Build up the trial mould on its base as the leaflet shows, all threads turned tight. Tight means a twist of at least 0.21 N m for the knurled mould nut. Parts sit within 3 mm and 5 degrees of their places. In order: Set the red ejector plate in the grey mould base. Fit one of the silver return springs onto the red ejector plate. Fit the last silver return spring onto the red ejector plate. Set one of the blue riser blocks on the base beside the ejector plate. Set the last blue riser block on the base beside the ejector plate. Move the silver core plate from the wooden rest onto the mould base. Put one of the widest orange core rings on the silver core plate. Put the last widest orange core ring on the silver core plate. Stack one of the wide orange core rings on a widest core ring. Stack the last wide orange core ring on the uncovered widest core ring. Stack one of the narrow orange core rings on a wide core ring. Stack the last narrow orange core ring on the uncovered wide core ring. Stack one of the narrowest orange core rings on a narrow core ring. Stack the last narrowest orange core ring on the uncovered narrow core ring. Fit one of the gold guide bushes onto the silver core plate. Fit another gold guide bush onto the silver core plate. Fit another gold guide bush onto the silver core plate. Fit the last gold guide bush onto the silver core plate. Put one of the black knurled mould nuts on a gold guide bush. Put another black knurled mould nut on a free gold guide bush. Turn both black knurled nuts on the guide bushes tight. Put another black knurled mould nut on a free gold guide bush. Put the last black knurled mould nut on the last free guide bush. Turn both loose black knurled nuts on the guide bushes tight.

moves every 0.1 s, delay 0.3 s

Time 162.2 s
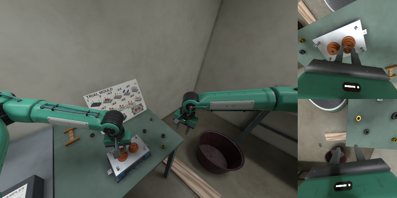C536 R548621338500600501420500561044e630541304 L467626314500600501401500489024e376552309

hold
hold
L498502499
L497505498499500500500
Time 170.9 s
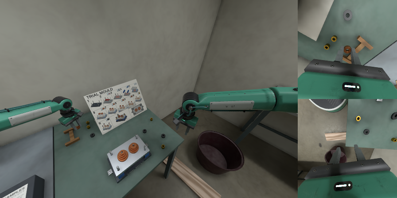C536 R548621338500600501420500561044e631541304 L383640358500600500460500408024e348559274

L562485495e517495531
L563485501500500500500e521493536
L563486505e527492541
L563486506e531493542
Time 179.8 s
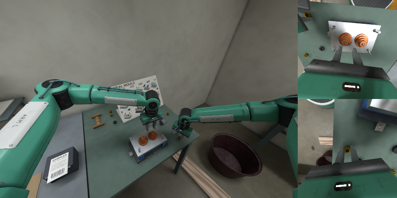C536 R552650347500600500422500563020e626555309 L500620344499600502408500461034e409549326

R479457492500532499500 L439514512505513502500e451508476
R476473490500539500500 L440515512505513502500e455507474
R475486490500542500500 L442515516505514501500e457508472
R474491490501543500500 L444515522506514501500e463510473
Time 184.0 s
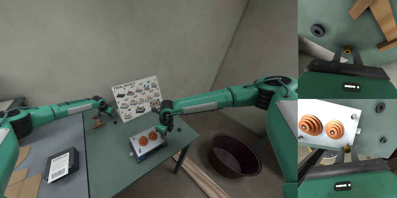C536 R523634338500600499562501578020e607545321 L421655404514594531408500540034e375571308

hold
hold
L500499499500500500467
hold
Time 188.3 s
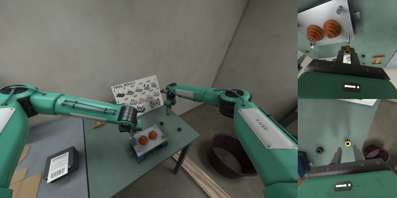C536 R543644406500600500563500578037e589562329 L478624340496594534401500490020e389551318

hold
R500505500 L500501497
R500512501 L499503495
R500518501 L499504495499500500500
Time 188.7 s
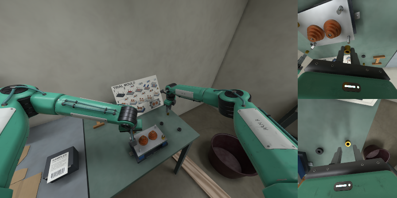C536 R542644406500600500563500578037e588563329 L478624340496594534401500490020e389551318

R500519500 L500504495
R501517499 L500504496
R500513498 L500504497
R500506498 L500505499
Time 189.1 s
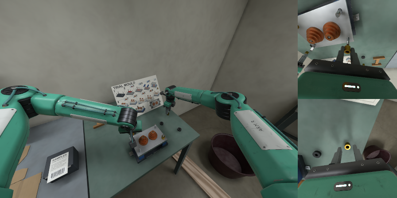C536 R542651407500600500563500578037e586567329 L478626338496594533401500490020e389552318

L500506499
L500507499
R500499499 L500508499
L500507499
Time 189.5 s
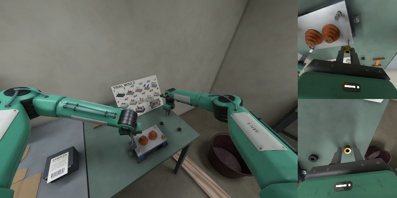C536 R542655407500600500563500578037e585569329 L478629338496594533401500490020e389554318

L500505499
L500504499
L501504499
hold
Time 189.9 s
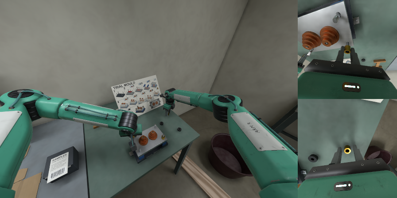C536 R542655407500600500563500578037e585569329 L478632338496594533401500490020e390556318

hold
R500499499500500500463
hold
hold
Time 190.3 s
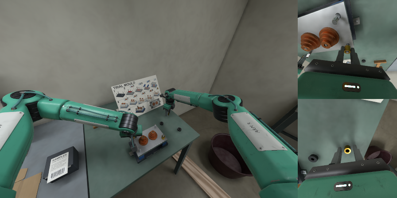C536 R542655407500600500563500578037e585569329 L478633338496594533401500490020e390557319

hold
hold
hold
hold
hold
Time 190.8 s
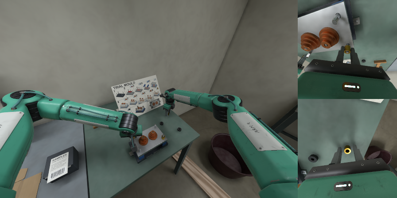C536 R542655407500600500563500578023e585570329 L478633338496594533401500490020e390557319

hold
hold
hold
R501498498
L499500499
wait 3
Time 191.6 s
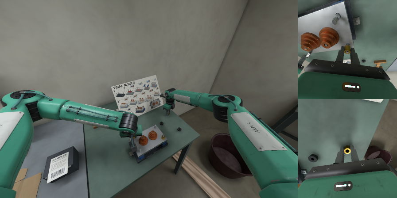C536 R543655407500600500563500578020e585569329 L478633338496594533401500490020e390557319

L500504499
L500508499
L500508499e500503501
L500506499500500499510e501502501
L500503499500500500509
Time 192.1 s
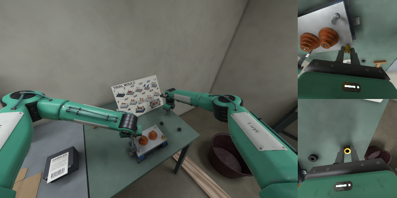C536 R542655407500600500563500578020e585569329 L477635338496594533401500490020e390558319

hold
L500499499500500500500
R500497499 L500498499
R500491498 L500492499
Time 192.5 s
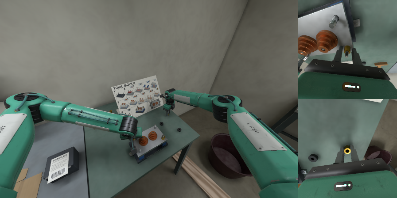C536 R542656407500600500563500578020e585570329 L477638338496594533401500490029e390560319

R499484496500498500500 L500483499
R495475490500490500500 L500469499
R490470483500481500500 L498459500500502500540
R484470474500471500500 L485461505499509500540e477475484
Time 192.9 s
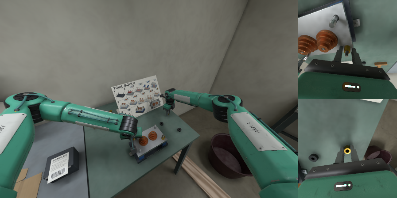C536 R542654406500600500562500578020e586568329 L477636338497595532401500490029e390558318

R479472466499463500500 L470472511497518500540
R476473463499459500500e511480496 L457491516495525501529
R475474464499458500500e507482497 L450507519495530501500
R476475464499458500500e504484498 L448516520495532501500
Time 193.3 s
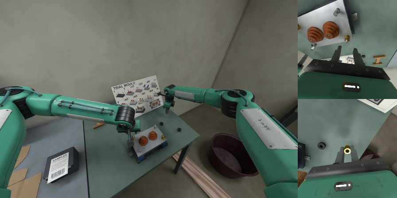C536 R537642398500600501532499595020e593559327 L473620340500595532400500499060e379548311

R477475463499458500500 L448517520495532502500
R478474463499458500500 L448515520496533503500
R478474463499458500500 L448515521496533504500
R477474464499459500500 L452515526497533505500
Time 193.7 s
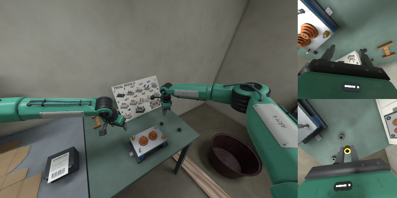C536 R527631383500600501471499596020e598551326 L452624348511597522409501542079e362552296

R478478465499460500500 L458516533497534505500
R482494470499466499500 L468515543497534505500
R487511478499475500500 L477515550498533505500e526507532
R493518488499486500500 L481515554499533506500e533507537
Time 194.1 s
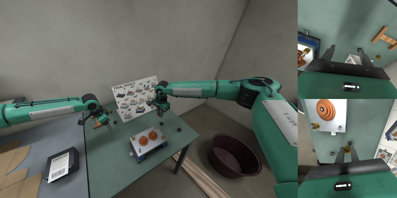C536 R517620367500600501420499560020e598546325 L430631360514599510440500580079e358556291

R499516496e496506502 L482514554500533506500e536510539
R501508498 L482513554501532506500
L482512553501531506500
L485511547501528506500
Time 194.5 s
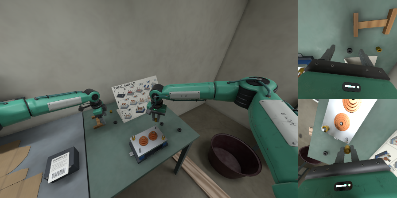C536 R512624359501600500405501532020e596548326 L419638382510600501485501599079e370559304

L488509539502523505500
L492506527502517503500
L496503515501510502500
L500500506501505502500
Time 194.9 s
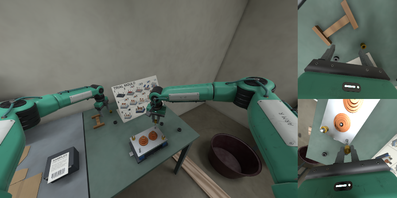C536 R512626359501600500405501532020e596548326 L411644403503600498528501596079e387566317

L502499501
hold
hold
hold
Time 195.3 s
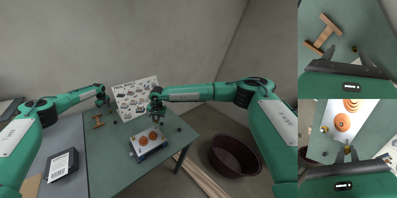C536 R512626359501600500405501532020e596548326 L409646409500600499540500591079e393568319

hold
hold
L501498498
hold
L501498498
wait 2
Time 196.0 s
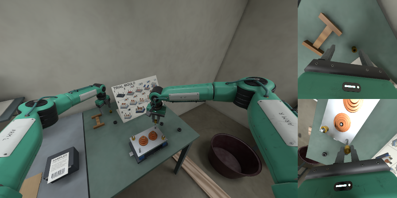C536 R512626359501600500405501532020e596548326 L410646409500600500541500591079e393568319

R500501497 L505504499
R499503495500500501500 L509510500
R499504494 L510516500e515509505
R499504494500500501500 L508518499
R500503496 L503516499
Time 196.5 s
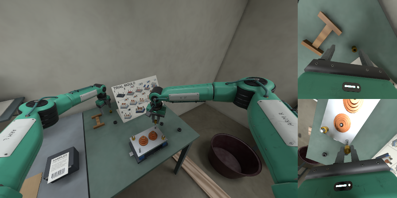C536 R511627358500600500405500532020e596548326 L411648410500600500540500591079e394570320

R500504498 L501513498
R500505499 L501507498
R500507499
R501507499
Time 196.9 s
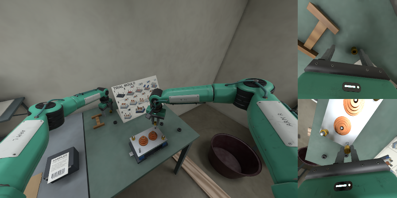C536 R511629357499600500405499532020e596549326 L413656410500600500540500591079e397573321

R501507499
R501506499
R501505499
R501504499
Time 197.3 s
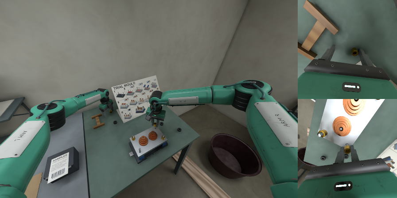C536 R511632357499600500405499532020e595551326 L413656410500600500540500591079e397574321

R501504498
hold
R500500499
hold
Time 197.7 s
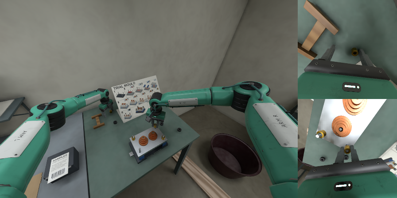C536 R511634357499600500405499532020e595553326 L413656410500600500540500591079e397574321

L500498498500500500460
L501498498500500500460
L501498499501500500460
L501499499501500500460
L500499498500500500469
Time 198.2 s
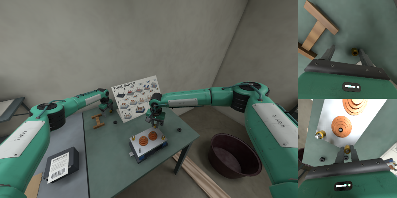C536 R511635357499600500405499532020e595553326 L413656410500600500540500591060e397574321

hold
hold
hold
R501504499
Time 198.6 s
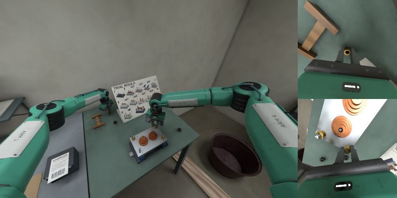C536 R511635357499600500405499532020e595553327 L413656410500600500540500591020e397574321

R501509499
R501509499
R500506499500500500510
R500503499500500500509
hold
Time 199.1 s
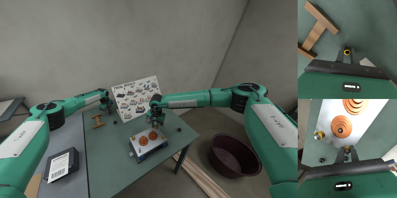C536 R511638357499600500405499532020e595555327 L413656410500600500540500591020e397574321

hold
R501498498 L501497499
R501492498 L501491498
R500484499 L501483494500501500500
R500470499 L500477479500506500500
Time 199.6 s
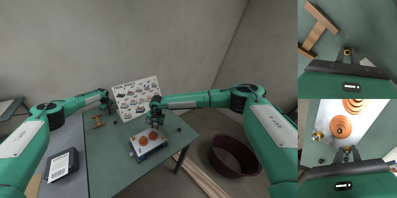C536 R511639357499600500405499532029e595555327 L413656410500600500540500591020e397574321

R503458499 L500476462500511500500e459478479
R515455499 L501480448500515499500e452477470
R530462499e512491494 L502485439499517499500e454482467
R546479499e537490482 L503487435499518500500e457487464
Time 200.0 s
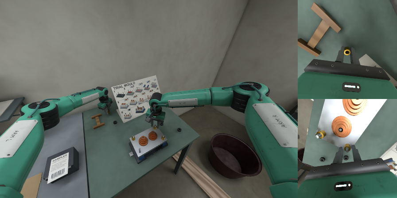C536 R511630357499600500405499532029e596549325 L413649404500600500546500589020e385566315

R557496499e545496477 L503488435499519500500e462490463
R562504499e545503475 L502488434499519500500e467492462
R561505499e541505474 L502488435499519499500e469493463
R560505500500500499500e538505473 L506488435499520499500e475495465
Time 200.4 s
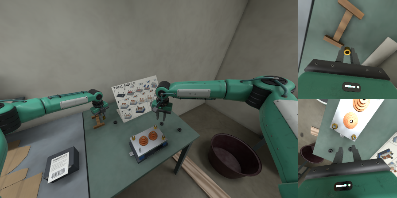C536 R526617357499600500405499532029e613544318 L414643379500600501567500574020e365559299

R558504500e535506472 L511487437499521500500e479496469
R554504499e531506473 L522487441499522500500e488497479
R548504499e525505476 L534486447499523500500e495496492
R535502500 L546486458499523500500e507495511
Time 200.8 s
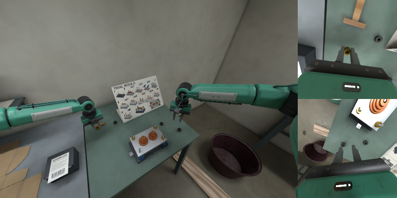C536 R552619358500600500405500532029e630546305 L415638351500600501585499552020e353557283

R522501500 L554487468499522500500e517494527
R510500500 L559488477499521500500e526493539
L561488482500519499500e534494544
R500500499 L562489484500519499500e540495546
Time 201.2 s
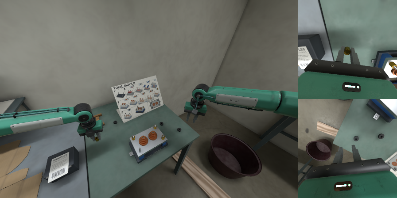C536 R569620358500600500405499532029e639548297 L430632332500600501598500521020e354554286

L562489485500519500500e547494547
L563488485500519500500e550492545
L562488485500518499500e553493540
L557489487500517499500
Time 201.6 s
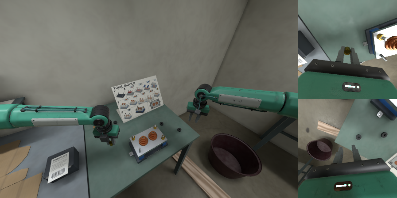C536 R571621358500600500405500532029e639548296 L457628323500600500600500491020e371551305

L548493489500515500500
L531502492500509500500
L514509495500504499500
L503507498
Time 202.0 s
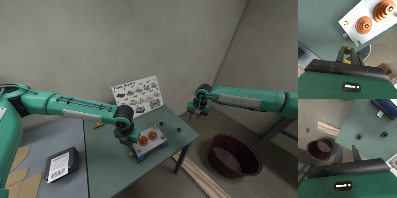C536 R571621358500600500405500532029e639548296 L482623318500600500594500465020e393549320

hold
L498500499500500500500
L499500499
hold
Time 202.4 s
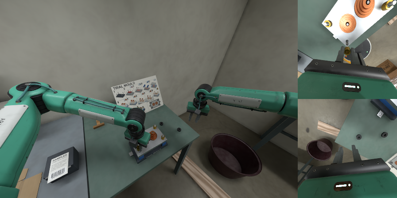C536 R571621358500600500405500532029e639548296 L488626316500600500592500460020e398551322

L500501502
L501502504501500499500
L501503504
L501503504
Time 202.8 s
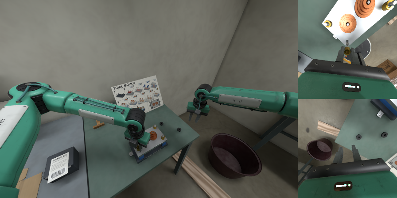C536 R571621358500600500405500532029e639548296 L488626316500600500592500460020e398551322

L501503502
L500504500
L499506499
L499507499
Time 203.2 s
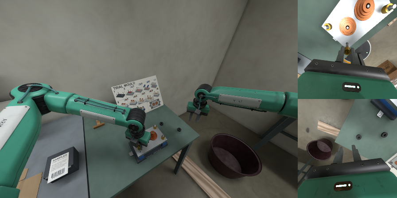C536 R571621358500600500405500532029e639548296 L489628318501600501592500460020e398552323

L499507499
L500507499
L500506498
L499505498
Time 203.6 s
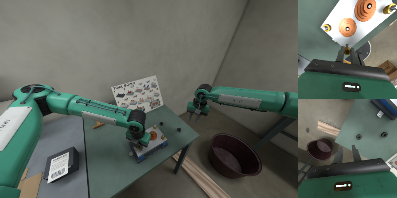C536 R571621358500600500405500532029e639548296 L489631319501600501592500460020e398554323

L499505499e500502500
L500505499e502500501
Le502501501
hold
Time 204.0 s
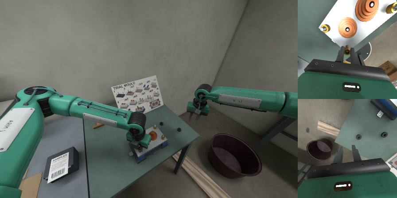C536 R571621358500600500405500532029e639548296 L489633318501600501592500460020e399555323

hold
hold
L500502499
L499501499
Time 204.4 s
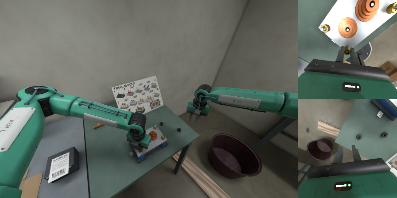C536 R571622358500600500405500532029e639548297 L489634319500600501592500460020e399555324

L499500500
hold
hold
L498500498
L499499498
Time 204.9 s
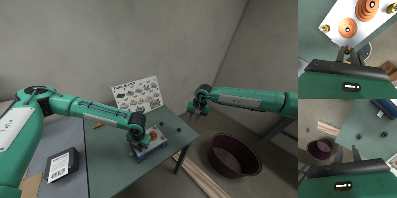C536 R571621358500600500405500532029e639548296 L489634319501600501592500460020e399555323

L500499498
L501499499
R499499499 L501500500
L500501500
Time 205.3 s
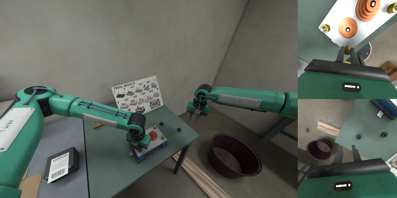C536 R571621358500600500405500532029e639548296 L489634319501600501592500460020e399555323

L499502499
L499502499
hold
hold
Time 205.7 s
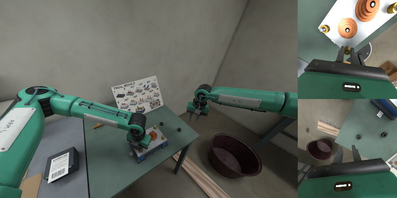C536 R571621358500600500405500532029e639548296 L489635319501600501592500460020e399556323

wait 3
L498500499
hold
L498499499
hold
hold
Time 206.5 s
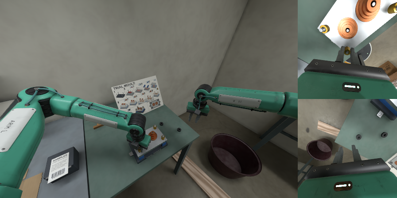C536 R571621358500600500405500532029e639548296 L489635319501600501592500460020e398556323

L498504499
L498509499
L498509499
L498507499500500500510
hold
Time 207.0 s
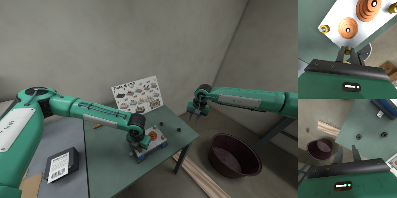C536 R571621358500600500405500532029e639548296 L489637319501600501592499460020e398557323

L499501499
hold
L500499499
L499492499
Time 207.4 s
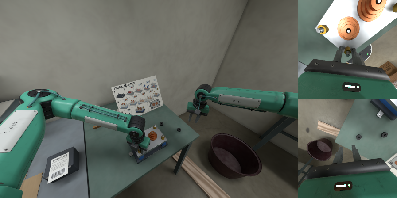C536 R571621358500600500405500532029e639548296 L488639319501600501592499460030e398558323

L499483499
L499468499
L501456502501498500515
L509457515500490500500
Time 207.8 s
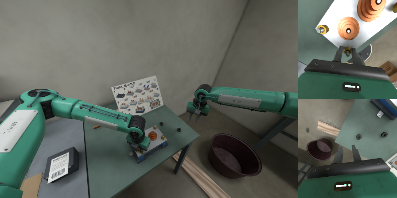C536 R571621358500600500405500532029e639548296 L489637319501600501592499460030e398556323

L518468530500481500500e518483505
L526485543500474500500e529492510
L530499550500470500500e534501512
L531506553500468500500e537506512
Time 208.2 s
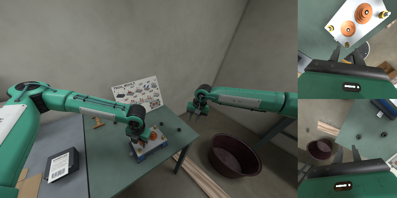C536 R571621358500600500405500532029e639548297 L491620324501600501595499469045e401547324

L531507553500467500500e542509512
L531506553501467500500e542509510
L531506552501467500500e546512509
L531507552501467500500e550514507
